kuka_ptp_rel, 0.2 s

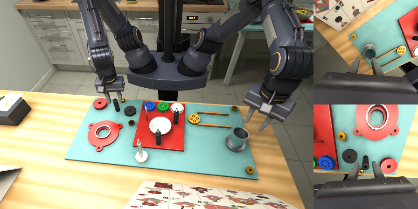R joints 1 20 6 115 -29 51 16, 396 -209 939, 0 0 -100, 16 -99 0, 39. L joints 11 32 11 68 -27 80 -35, 547 317 1043, 0 0 -100, -61 -79 0, 36. Torso joints 513. Base. Camera 912 59 1495, -67 -10 -73, -12 99 -3

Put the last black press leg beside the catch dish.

R: PTP_REL {A1 0.18, A2 0.86, A3 -0.34, A4 0.37, A5 -0.58, A6 -1.26, A7 0.34}
